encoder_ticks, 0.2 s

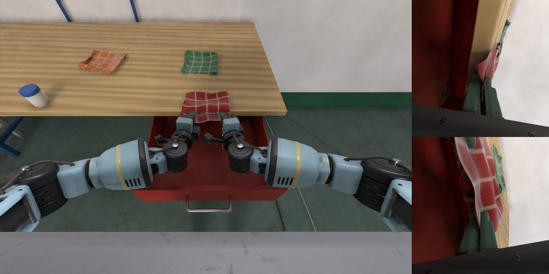R joints 82 27 -90 97 -25 -61 7, 622 -61 800, 95 18 -24, 24 3 97, 3. L joints 78 25 -85 95 -27 -61 2, 625 49 801, 96 -17 -23, 23 -4 97, 4. Torso joints 384. Base. Head 0 55. Camera 194 0 1276, 57 0 -82, 0 -100 0
2980,2354,1025,3150,1760,1350,2127,3,2937,2328,1083,3132,1742,1357,2076,4,384,0,0,2048,2048,2674

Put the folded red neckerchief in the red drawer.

2981,2353,1026,3147,1761,1351,2127,0,2937,2328,1082,3128,1751,1359,2074,0,384,0,0,2048,2048,2674
